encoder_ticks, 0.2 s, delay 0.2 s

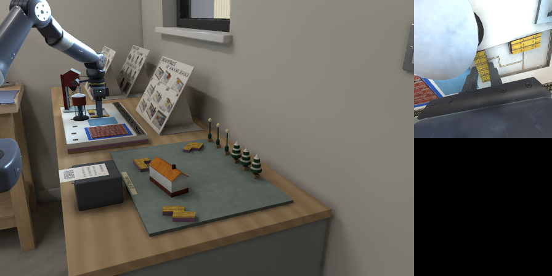R joints -43 55 63 0 62 43, 470 388 51, 0 0 -100, 0 100 0, 27. Torso joints 512. Base. Camera 303 -1121 452, 39 86 -33, 91 -40 1
1554,2673,2767,2046,2752,2542,27,512,0,0,2048

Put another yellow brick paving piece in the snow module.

1555,2668,2769,2046,2754,2540,39,512,0,0,2048
